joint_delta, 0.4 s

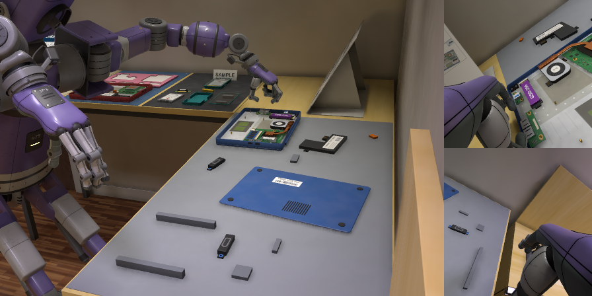R joints 120 58 -57 119 -109 97 -126, 514 -215 220, 0 0 -100, 100 0 0, 96, tips 15 -12 123, 21 106 124, 4 106 125, -13 107 122. L joints 105 106 -86 74 115 -47 -26, 349 684 45, -3 -3 -100, -97 -24 4, 25, tips 17 -19 107, 16 -75 108, 6 -43 72, -10 -41 64. Torso joints 312. Base. Camera 1077 -596 514, -54 75 -39, 82 57 -5

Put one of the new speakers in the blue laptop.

L512499498503521480446494t500495500i501506500m500500502r500501502
